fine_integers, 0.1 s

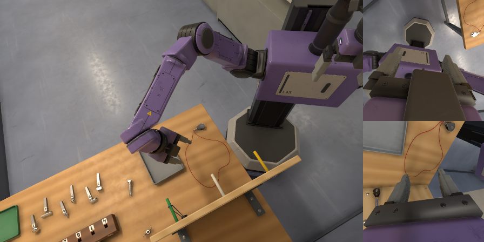R 465 -421 156, -20 41 -89, -89 31 34, 63. L 291 -34 378, 0 0 -100, 0 -100 0, 94. Camera 700 -307 851, -44 -17 -88, -18 98 -10
46470,-42123,15560,-16523,24928,7188,6295,29143,-3380,37809,31405,-7,14,9400

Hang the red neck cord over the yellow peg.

46803,-39784,12870,-18894,23033,6145,5695,29141,-3367,37801,31401,-11,10,9400
